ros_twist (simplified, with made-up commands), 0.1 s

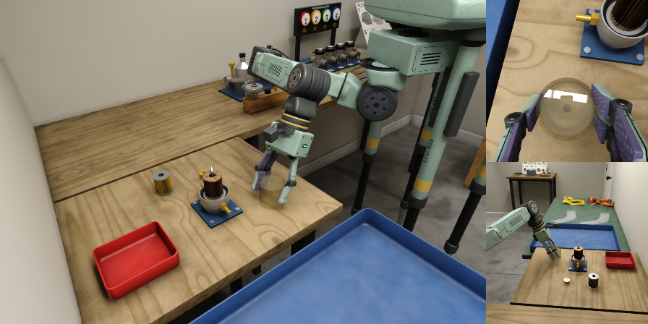R 630 247 36, 39 23 -89, 52 -85 0, 59. Base. Camera 789 769 463, -15 -83 -54, -98 21 -5

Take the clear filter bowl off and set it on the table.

twist: {linear: {x: 0.000, y: 0.000, z: 0.000}, angular: {x: 0.00, y: 0.00, z: 0.00}}
gripper: {position: 0.074}
cmd_vel: {linear: {x: 0.000, y: 0.000}, angular: {z: 0.00}}
